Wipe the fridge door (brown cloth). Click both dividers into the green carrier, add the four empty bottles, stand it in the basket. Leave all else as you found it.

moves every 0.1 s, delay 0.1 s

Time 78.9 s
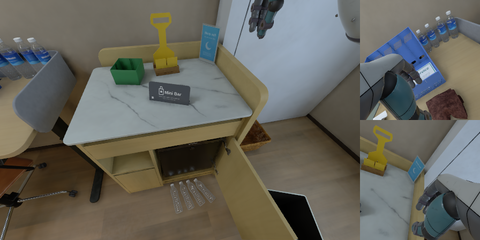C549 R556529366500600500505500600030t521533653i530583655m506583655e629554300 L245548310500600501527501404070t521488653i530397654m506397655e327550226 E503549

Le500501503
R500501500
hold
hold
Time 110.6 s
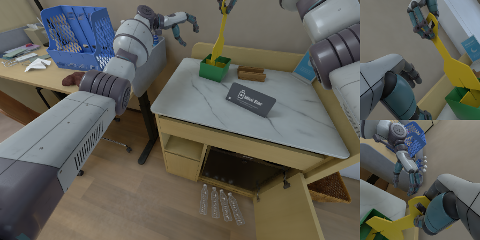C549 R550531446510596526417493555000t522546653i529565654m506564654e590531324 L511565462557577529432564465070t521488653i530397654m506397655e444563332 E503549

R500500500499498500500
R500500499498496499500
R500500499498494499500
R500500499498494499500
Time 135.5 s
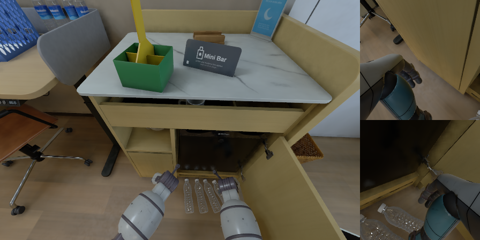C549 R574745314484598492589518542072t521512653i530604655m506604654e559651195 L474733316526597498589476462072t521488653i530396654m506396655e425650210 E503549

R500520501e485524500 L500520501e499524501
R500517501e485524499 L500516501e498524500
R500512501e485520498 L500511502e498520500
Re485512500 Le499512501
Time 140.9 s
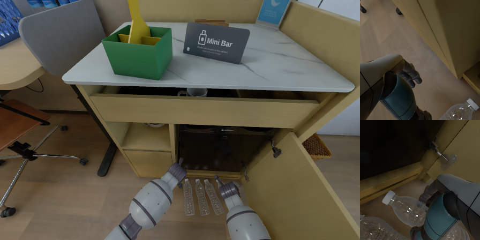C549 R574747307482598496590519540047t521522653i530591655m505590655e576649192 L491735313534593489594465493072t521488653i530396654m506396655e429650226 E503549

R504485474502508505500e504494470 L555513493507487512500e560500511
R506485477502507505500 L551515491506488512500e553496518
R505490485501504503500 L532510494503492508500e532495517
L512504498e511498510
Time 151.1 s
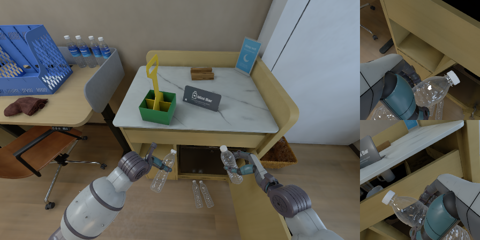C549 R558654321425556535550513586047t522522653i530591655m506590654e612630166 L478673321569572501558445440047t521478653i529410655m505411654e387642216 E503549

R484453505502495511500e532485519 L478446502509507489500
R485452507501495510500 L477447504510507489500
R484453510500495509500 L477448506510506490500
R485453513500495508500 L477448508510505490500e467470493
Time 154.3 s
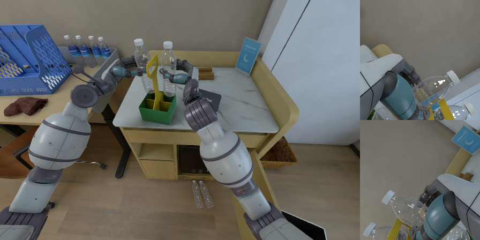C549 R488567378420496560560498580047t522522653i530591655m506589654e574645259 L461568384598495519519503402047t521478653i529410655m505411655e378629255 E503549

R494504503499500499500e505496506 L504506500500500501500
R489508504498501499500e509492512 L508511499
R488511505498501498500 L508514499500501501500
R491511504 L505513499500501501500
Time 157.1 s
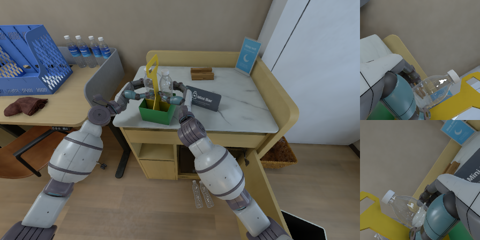C549 R483594380421499561561498579055t523519653i530596655m506594655e574650247 L464596384598497518518503402056t521482653i530405655m505406655e384637245 E503549

Rt498492500i499504500m500505500 Lt500503500i500495500m501494500
Lt500499500i500499500
Rt499497499
Li500501500
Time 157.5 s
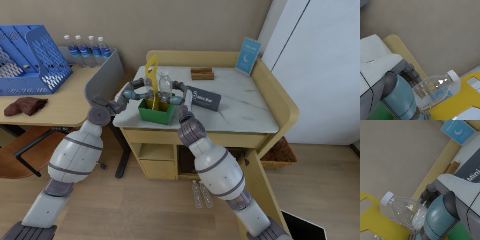C549 R483594380421499561561498579069t521512653i530602655m506602655e574650247 L464596384598497518518503402067t521486653i530398654m506398655e384637245 E503549

hold
Rt499500500
hold
hold
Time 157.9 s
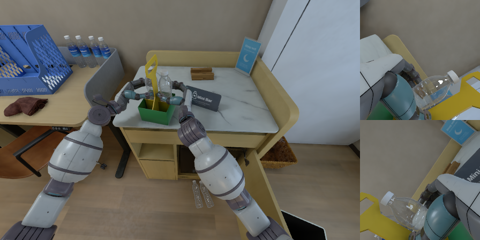C549 R483594380421499561561498579070t521511653i529602655m506601655e574650248 L464596384598497518518503402066t521485653i530399654m506398655e384637245 E503549

Rt500501500
R503500498 L496500500
R510500493t500502501 L488500499
R515500488t500503501 L482500497
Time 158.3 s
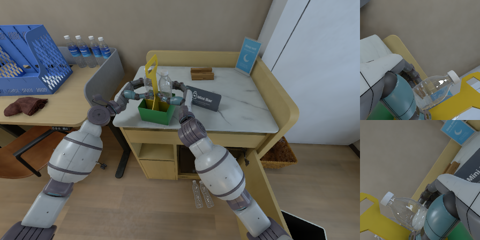C549 R484594379421499561561498579069t521512653i529602655m506601655e574650247 L463596384598497518518503402066t521485653i530399654m506398655e384637245 E503549

R517500486 L480500496
R518501483 L480501494
R519502479500501500500e520500480 L478500493
R518504469499503499500 L477501484497499502500
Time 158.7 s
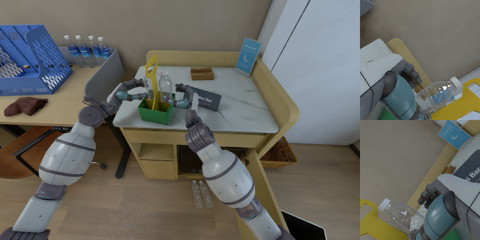C549 R491594373421499561561498579066t521515654i529602655m506601655e580650242 L455596382598497518518503402066t521485653i530399654m506398655e382636241 E503549

R516506456499505497500 L478501468493497504500
R514511447498506496500e501508443 L480502455490496506500
R513514444497507496500e500506439 L482502448489495506500e458470449
R514520448496507496500e499503439 L485505449488495507500e469474449
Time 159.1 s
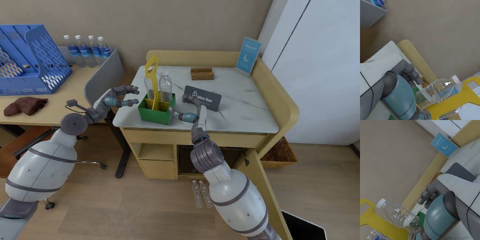C549 R498598356426504567567498575066t521515654i529602655m506601655e585652225 L446597369597505522523494403066t521485653i530399654m506398655e369628229 E503549

R515527453494508495500e498500439 L488510450488495507500e480480449
R516534459492508494500 L491514452487495507500e488485451
R516539464489507494500 L493519453486495507500e496490454
R516544470488506494500 L497526457486496508500e502495459
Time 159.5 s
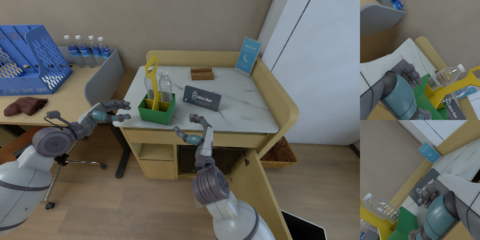C549 R505610338434516573574499567066t521515654i529602655m506601655e585652201 L441602349594518528532480407066t521485653i530399654m506398655e359620208 E503549

R515547476486506494500 L503533462486496508500e506499466
R515550483485506494500 L508539469486496508500e510503474
R515551488485506494500 L512543475486497508500e513508482
R515552491485505494500 L516546481487497507500e516512490
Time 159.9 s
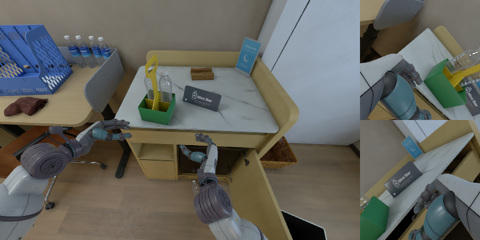C549 R512629329441534573579505561066t521515654i529602655m506601655e587649187 L442616334589533530541467415066t521485653i530399654m506398655e362620193 E503549

R514553494484504494500 L519547486489498506500e517516496
R514553497484504494500 L521547491490498506500e519518500
R514553500484504493500 L521547495491498506500
R514553501484503493500e498502508 L522546498491498506500
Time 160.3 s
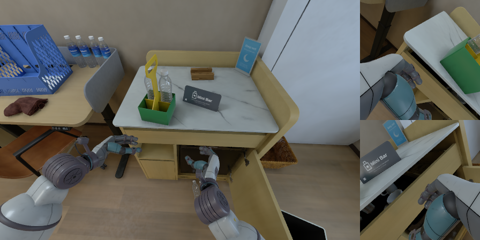C549 R518651326449554568583511554066t521515654i529602655m506601655e588648184 L449635329585545527547458422066t521485653i530399654m506398655e369626190 E503549

R515553502484502493500e500503512 L522548499492499506500
R516552504484502494500e500504515 L523546502493499505500
R517552506484502494500e498504517 L523547503493498505500
R517552506484502493500e499504519 L522547504493498506500
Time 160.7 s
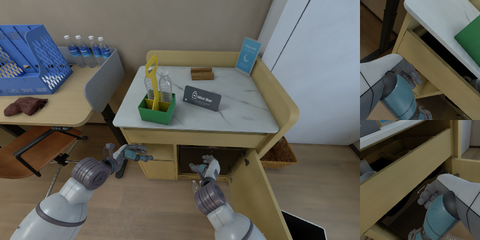C549 R524674327457571555586514549066t521515654i529602655m506601655e587649187 L458654329581553524551454428066t521485653i530399654m506398655e379634192 E503549

R518551506485501493500e500504520 L521547505493498507500
R520551505485501493500e500504520 L519548505493497508500
R522551505485501493500e500503520 L518549503491496509500
R523550505486501493500e500502521 L517548502490496510500
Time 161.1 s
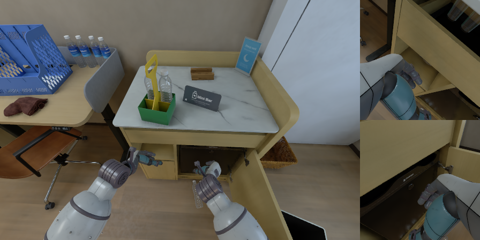C549 R532696328465585540588516544066t521515654i529602655m506601655e587650194 L466674330575563521558452435066t521485653i530399654m506398655e391642197 E503549

R524550504486501494500e499503522 L517548503488496511500
R524550503485502494500e497503523 L518548503487496511500
R523550504485502495500e495503525 L520547504487496511500
R522551504485502495500e493503528 L522547505488497510500
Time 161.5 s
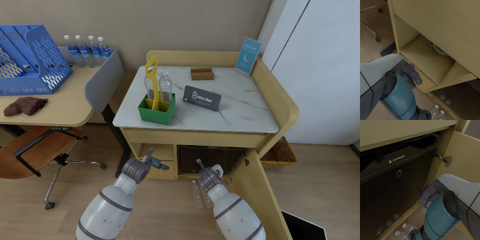C549 R542717329473594522591517539066t521515654i529602655m506601655e587652203 L473695331565575513568451446066t521485653i530399654m506398655e404649204 E503549

R522552504485502495500e491504530 L522548505488497509500
R522552505485502494500e489504533 L522547505488497509500
R521552505484502495500e487503536 L523546505488497510500e534508532
R516541503487502496500 L518536505491498508500e521504530
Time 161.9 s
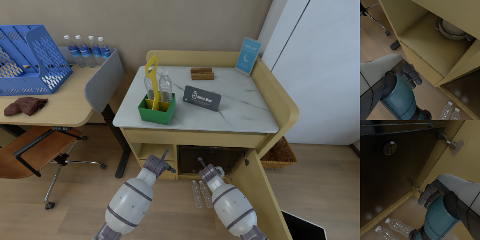C549 R551738331480598503593518533066t521515654i529602655m506601655e583653215 L481714333554584502577451458066t521485653i530399654m506398655e418654215 E503549

R509520502 L509518503e507500518
hold
L500499499
hold
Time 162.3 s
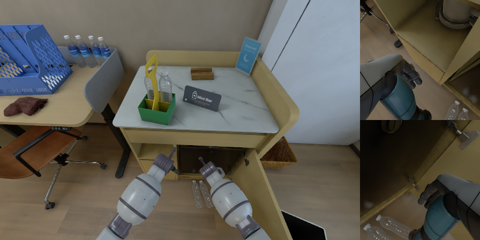C549 R555746331483598494594518530066t521515654i529602655m506601655e580653223 L484721334550587498580453462066t521485653i530399654m506398655e423655223 E503549

R500501500
R500504499 L500503499
R500508498e500507499 L499508498e500507499
R500512497499500500500e500513499 L499513497499500500500e500513499
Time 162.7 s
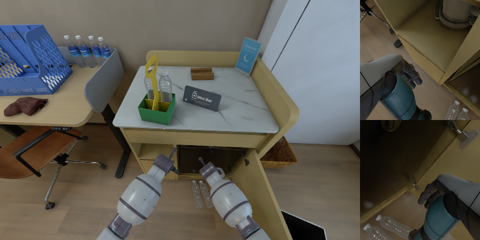C549 R554747330483598494594518530066t521515654i529602655m506601655e580653222 L484722333550587498580453462066t521485653i530399654m506398655e423655223 E503549

R500517497e501519498 L500517498e500519500
R500519500e501521499 L501519500e501521500
R500525499e500523499 L500525499e501523499
R500527500e498523500 L500527499e501523499
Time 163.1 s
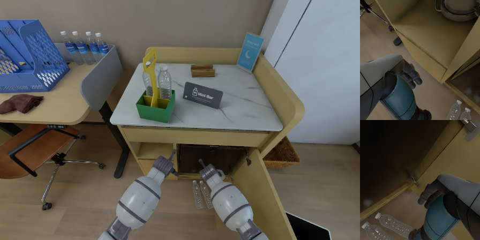C549 R554747327483598493594518530066t521515654i529602655m506601655e580652219 L484722330550587497580453462066t521485653i530399654m506398655e423653220 E503549

R500526500e498522501 L500525500e501522500
R500522501e500521500 L500522501e501521500
R500521500e500521500 L500521501e501521500
R500521500e500521500 L500522500e501521500
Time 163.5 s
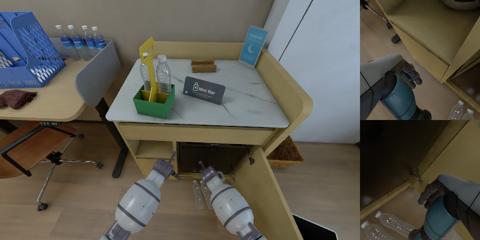C549 R554747324483598493594518530066t521515654i529602655m506601655e580651217 L484722327550587497580453462066t521485653i530399654m506398655e424653217 E503549

R500522500e500521500 L500522500e501521500
R500521501e500521500 L499520501e500521500
R500522500e500521500 L500521501e500521500
R500521500e500521500 L500522500e500521500
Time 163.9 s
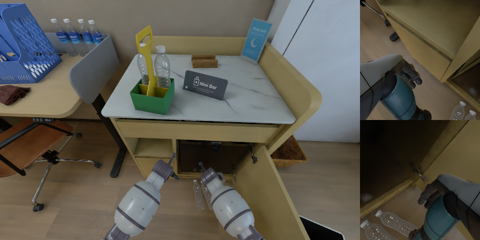C549 R554747322483598493594518530066t521515654i529602655m506601655e579651215 L484722325550587497580453462066t521485653i530399654m506398655e424652215 E503549

R500522500e500521500 L500523500e500521500
R500522500e500521500 L500522500e500521500
R500523500e500521501 L500523500e501521500
R500522501e500521501 L500522500e501521500
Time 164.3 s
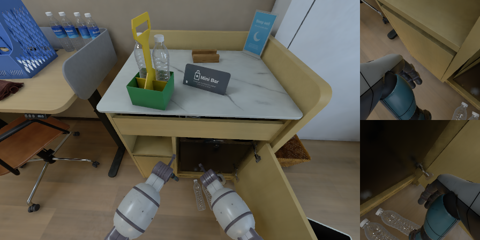C549 R554747320483598493594518530066t521515654i529602655m506601655e579650213 L484722323550587497580453462066t521485653i530399654m506398655e424652213 E503549

R500521501e500521500 L500521500e500521500
R500522500e500521500 L500521501e500521501
R500521500e501521500 L500522500e500521501
R500522500e501522500 L500523500e500521500
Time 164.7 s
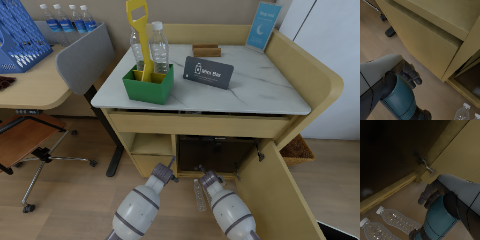C549 R554747318483598493594518530066t521515654i529602655m506601655e579650211 L484722321550587497580453462066t521485653i530399654m506398655e424651211 E503549

R500522500e500522500 L500522500e500522500
R500523500e500522500 L500522500e500522500
R500521501e501522500 L500521500e500522500
R501521501e501523500 L500522500e500522500
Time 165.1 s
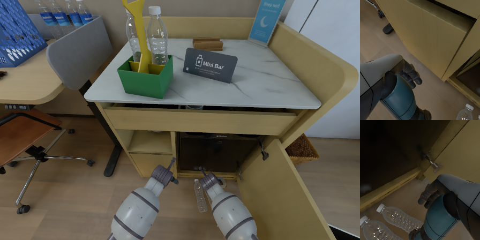C549 R554747315483598493594518530066t521515654i529602655m506601655e579649208 L484722318550587497580453462066t521485653i530399654m506398655e424650208 E503549

R501521501e501523500 L500521501e499523501
R500522501e501523500 L500521501e499523501
R500521501e502523500 L500521501e500523501
R500520500e502523500 L500521501e500523500
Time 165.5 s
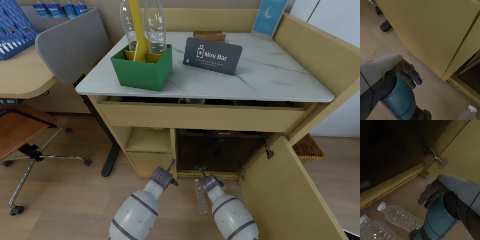C549 R554745313483598494594518530066t521515654i529602655m506601655e579648205 L484720315550587497580453462066t521485653i530399654m506398655e423649205 E503549

R500518501e503523499 L500518501e499523500
R499514501501500500500e503522499 L500513501e498522500
R500509501e503516499 L500508501e498516500
R500503501 L500504501501500500500e499507500
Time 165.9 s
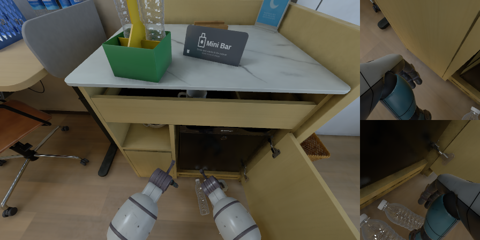C549 R554741310483598494594518530066t521515654i529602655m506601655e580648202 L483717312550587497580453462066t521485653i530399654m506398655e423649202 E503549

Le500501500
hold
R500502500
hold
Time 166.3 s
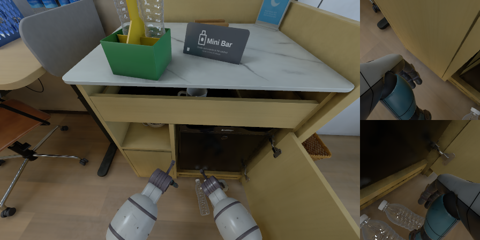C549 R554741310483598494594518530066t521515654i529602655m506601655e581648202 L483716312550587498580453462066t521485653i530399654m506398655e423650202 E503549

hold
R500513501t500497500i500503500m500503500 L500500500
R501526502500499499500
R502534503
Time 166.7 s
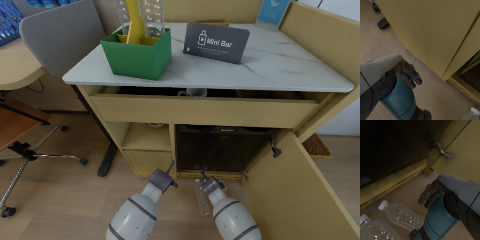C549 R554744310483598494594518530068t521514654i529603655m506603655e580648202 L483716312550587498580453462066t521485653i530399654m506398655e423650202 E503549

R503533503
R503531502e495501512
R503529502501499500500
R503524503
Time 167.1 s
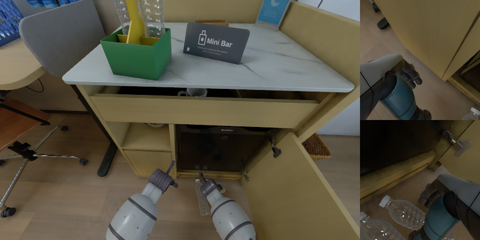C549 R555757311484599494593517531071t521512654i529604655m506604655e577649207 L483716312550587498580453462066t521485653i530399654m506398655e423650202 E503549

R502519501
R502514501
R502513500
R501509499
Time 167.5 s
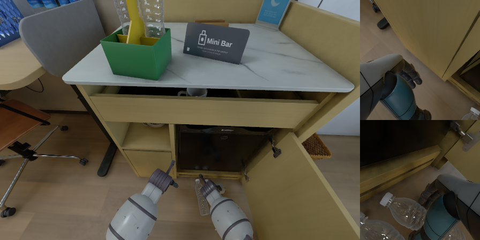C549 R556764312484599494593517532071t521512654i529604655m506604655e575650211 L483716312550587498580453462066t521485653i530399654m506398655e423650202 E503549

hold
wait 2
R500500500
hold
Rt500502500i500497500m500496500
